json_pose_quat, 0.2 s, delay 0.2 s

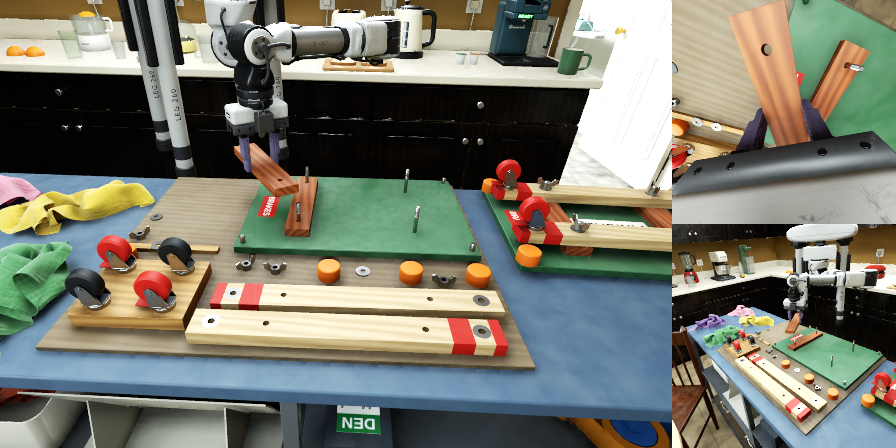R 572 -102 927, -1 0 -100, 5 100 0, 47. Base. Camera 1288 -400 1263, -70 47 -54, 55 83 2
{"arm": {"position": [0.572, -0.102, 0.927], "rotation": [0.004, -0.025, -1.000, 0.000], "gripper": 0.047}, "base": [0.000, 0.000, 0.000]}

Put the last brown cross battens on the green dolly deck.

{"arm": {"position": [0.618, -0.044, 0.928], "rotation": [0.001, 0.275, -0.961, 0.000], "gripper": 0.037}}
